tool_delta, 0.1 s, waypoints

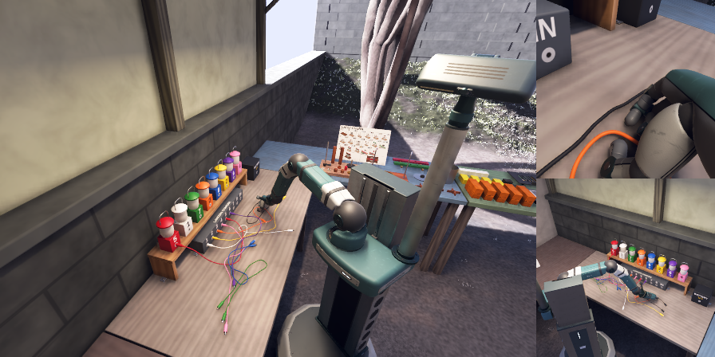R -47 995 1317, -50 87 5, 10 -1 100, 12, tips 18 28 106, 17 66 108, 7 44 74. Base. Camera 1752, 1 51 86, 100 -2 0

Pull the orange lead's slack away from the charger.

R498499505501499500493t499504500i501494500m500500500 B500500500
